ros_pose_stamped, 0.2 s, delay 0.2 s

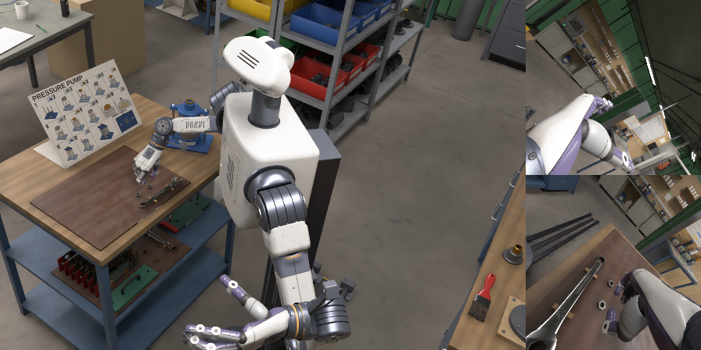R 286 -503 42, 6 -7 -100, 76 65 0, 15, tips 17 26 106, 17 68 107, 6 43 75, -10 40 66, -21 39 60. L 292 477 592, 74 -65 16, -66 -75 3, 96, tips 15 12 123, 21 -106 124, 4 -106 125, -13 -107 122, -28 -104 102. Base. Camera 437 986 1324, -29 -72 -63, -95 29 11
right_pose: {position: {x: 0.2859, y: -0.5034, z: 0.0423}, orientation: {x: 0.421, y: 0.906, z: -0.020, w: 0.041}}
right_gripper: {position: 0.0149}
right_thumb: {thumb_x: 0.0167, thumb_y: 0.0259, thumb_z: 0.1060}
right_index: {index_x: 0.0171, index_y: 0.0682, index_z: 0.1073}
right_middle: {middle_x: 0.0061, middle_y: 0.0434, middle_z: 0.0745}
right_ring: {ring_x: -0.0096, ring_y: 0.0404, ring_z: 0.0663}
right_little: {little_x: -0.0214, little_y: 0.0389, little_z: 0.0601}
left_pose: {position: {x: 0.2918, y: 0.4770, z: 0.5921}, orientation: {x: 0.611, y: -0.221, z: 0.708, w: 0.277}}
left_gripper: {position: 0.0960}
left_thumb: {thumb_x: 0.0150, thumb_y: 0.0120, thumb_z: 0.1231}
left_index: {index_x: 0.0211, index_y: -0.1056, index_z: 0.1242}
left_middle: {middle_x: 0.0040, middle_y: -0.1062, middle_z: 0.1253}
left_ring: {ring_x: -0.0126, ring_y: -0.1069, ring_z: 0.1215}
left_little: {little_x: -0.0282, little_y: -0.1044, little_z: 0.1022}
base: {forward: 0.0000, left: 0.0000, turn_left: 0.000}

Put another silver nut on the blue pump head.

right_pose: {position: {x: 0.2849, y: -0.5033, z: 0.0372}, orientation: {x: 0.425, y: 0.904, z: -0.019, w: 0.041}}
right_thumb: {thumb_x: 0.0168, thumb_y: 0.0258, thumb_z: 0.1060}
right_index: {index_x: 0.0166, index_y: 0.0682, index_z: 0.1072}
right_middle: {middle_x: 0.0061, middle_y: 0.0434, middle_z: 0.0746}
right_ring: {ring_x: -0.0097, ring_y: 0.0404, ring_z: 0.0664}
right_little: {little_x: -0.0212, little_y: 0.0389, little_z: 0.0602}
left_pose: {position: {x: 0.2912, y: 0.4771, z: 0.5922}, orientation: {x: 0.611, y: -0.221, z: 0.708, w: 0.277}}
